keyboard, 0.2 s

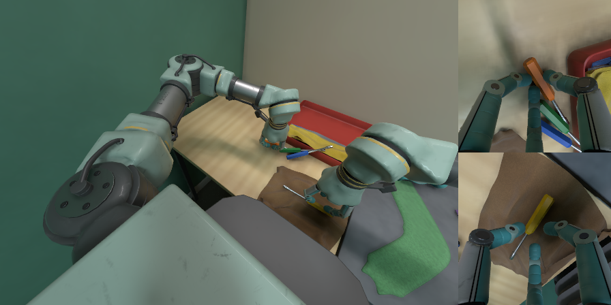R 264 425 173, 8 99 7, -60 10 -79, 31, tips 0 -24 147, 20 11 147, -20 12 147. L 173 463 427, 12 96 26, 37 -29 88, 16, tips 0 22 147, 11 -7 147, -11 -7 147. Base. Camera 481, 0 77 64, 100 0 0

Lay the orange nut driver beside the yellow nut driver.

R> r3 L> x16 index -2 2 0 middle 2 1 1
